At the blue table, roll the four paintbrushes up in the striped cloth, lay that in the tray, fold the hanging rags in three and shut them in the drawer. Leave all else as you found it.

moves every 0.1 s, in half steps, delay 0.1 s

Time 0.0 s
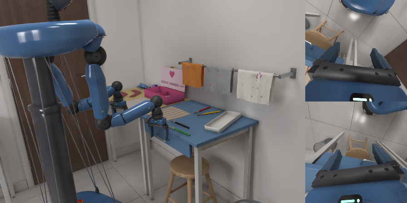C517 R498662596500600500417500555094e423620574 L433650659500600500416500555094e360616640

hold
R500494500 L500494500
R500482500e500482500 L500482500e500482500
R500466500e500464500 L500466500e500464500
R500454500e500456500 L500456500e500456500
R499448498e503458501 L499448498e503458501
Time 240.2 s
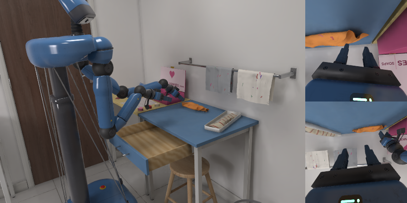C517 R518619656577542547445508583051e425638582 L550644738564567539465481592044e436610694

L513526509475504490500
L512528511476504489500
L508524509483504492500
L505522504491502496500
L506520501
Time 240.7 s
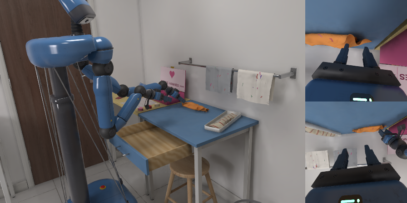C517 R519619656577542547445508583051e425638581 L552650740570567525467499594044e436608699

L504520500
L503518501
L503516501
L502514499
L499508498
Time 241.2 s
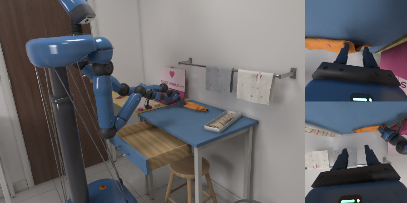C517 R519619656577542547445508583051e425638581 L554656740570567525467500594044e438606700

hold
L500500500
hold
hold
L500500500500500500494
hold
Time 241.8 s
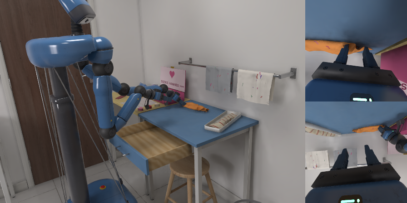C517 R519619656577542547445508583051e425638581 L554657740570567525467500594044e438606700

hold
L500500500500500500494
hold
L498498501500500500494
hold
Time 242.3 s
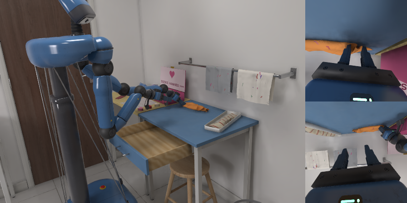C517 R519619656577542547445508583051e425638581 L554656740570567525467500594026e438606700

L500500500500500500494
hold
L500500500500500500494
hold
L500500500500500500495
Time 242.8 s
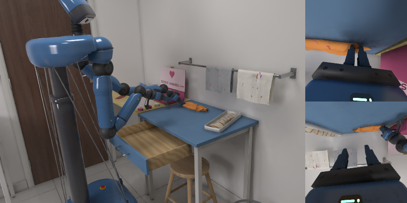C517 R519619656577542547445508583051e425638581 L554657740570567525467500594014e438606700

hold
L499498498500500500497
hold
L500500500500500500497
hold
hold
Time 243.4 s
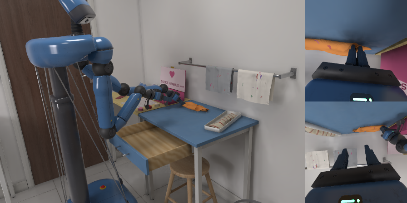C517 R519619656577542547445508583051e425638581 L553656740570567525467500594009e438606700

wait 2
L499490498
L499478498
L498472497
L497470495
L496468493
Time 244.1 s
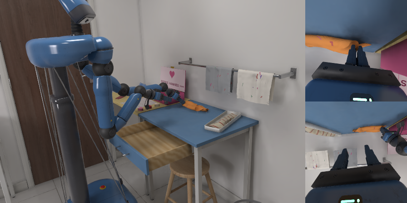C517 R519619656577542547445508583051e425638581 L553653740570567525467500594009e437607699

L494464494
L493462493499500498500
L495462492
L494456490502500499500
L493452488502498499500
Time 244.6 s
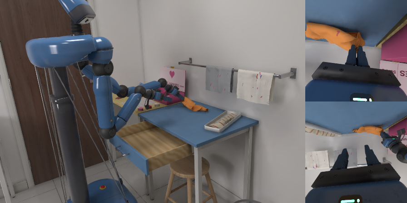C517 R519619656577542547445508583051e425638581 L552643738570567524467501594009e435610698

L488448484500496500500
L487442480499496498500
L486438478501494497500
L485436476502492499500
L485436476502492499500
